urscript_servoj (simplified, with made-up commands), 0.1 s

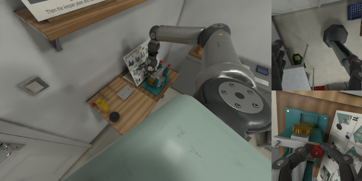R joints 87 65 -102 84 -76 1 80, 510 -472 174, -1 0 -100, 87 50 -1, 14, tips 0 -19 145, 23 103 128, 0 13 148, -23 104 128. L joints 21 146 -7 115 -83 57 -166, 293 472 576, 0 -2 -100, 0 -100 2, 126, tips 0 76 145, 23 -74 147, 0 -74 147, -23 -74 147. Torso joints 933. Base. Head -36 56. Camera 108 -38 767, 45 -33 -83, -59 -81 0
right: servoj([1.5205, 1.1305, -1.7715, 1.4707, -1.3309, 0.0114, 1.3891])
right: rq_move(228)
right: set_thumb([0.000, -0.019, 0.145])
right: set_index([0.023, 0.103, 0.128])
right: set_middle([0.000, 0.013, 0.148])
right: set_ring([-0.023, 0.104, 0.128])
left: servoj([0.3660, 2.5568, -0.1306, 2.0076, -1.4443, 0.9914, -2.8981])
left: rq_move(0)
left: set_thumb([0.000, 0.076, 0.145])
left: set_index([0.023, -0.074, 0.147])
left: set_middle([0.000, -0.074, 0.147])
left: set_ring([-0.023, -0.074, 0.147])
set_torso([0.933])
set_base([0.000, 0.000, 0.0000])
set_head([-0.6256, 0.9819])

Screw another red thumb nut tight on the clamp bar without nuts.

right: servoj([1.5456, 1.1329, -1.8081, 1.4617, -1.3095, 0.0122, 1.8428])
right: rq_move(255)
right: set_thumb([0.000, -0.021, 0.145])
right: set_index([0.023, 0.103, 0.129])
right: set_middle([0.000, 0.004, 0.146])
right: set_ring([-0.023, 0.103, 0.128])
left: servoj([0.3697, 2.5569, -0.1250, 2.0149, -1.4443, 0.9920, -2.8895])
set_base([0.000, 0.000, 0.0002])
set_head([-0.6230, 0.9813])
